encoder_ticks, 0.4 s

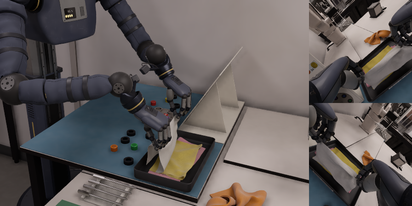R joints 36 30 -42 87 41 -60 12, 603 -147 113, -2 6 -100, 91 40 0, 0, tips 15 42 123, 21 56 125, 4 56 124, -12 51 121, -27 54 109. L joints 34 12 -49 94 5 -83 53, 566 34 127, 0 -4 -100, -100 -6 0, 0, tips 15 -42 122, 21 -55 125, 4 -53 124, -12 -50 122, -28 -53 109. Torso joints 770. Base. Camera 1119 -927 670, -51 75 -41, 82 57 2
2457,2385,1571,3037,2510,1362,2185,0,15,42,123,21,56,125,4,56,124,-12,51,121,-27,54,109,2435,2182,1496,3115,2108,1099,2649,0,15,-42,122,21,-55,125,4,-53,124,-12,-50,122,-28,-53,109,770,0,0,2048

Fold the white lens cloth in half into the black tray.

2464,2371,1567,3002,2516,1373,2171,0,16,48,120,20,51,123,4,55,124,-12,51,121,-27,54,109,2442,2176,1498,3086,2114,1115,2642,0,16,-48,120,21,-51,123,4,-53,124,-12,-50,122,-28,-53,109,770,0,0,2048
